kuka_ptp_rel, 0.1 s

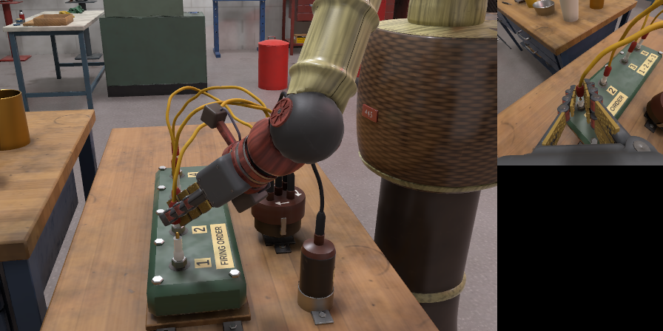R joints -39 54 42 44 -60 63 -46, 698 268 165, 45 -63 -64, -81 -58 1, 14. Torso joints 462. Base. Camera 803 908 512, -30 -87 -39, -95 32 0

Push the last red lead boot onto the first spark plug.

PTP_REL {A1 -0.08, A2 0.56, A3 -0.12, A4 -0.30, A5 -0.02, A6 -0.03, A7 0.16}
GRIP(0.0)
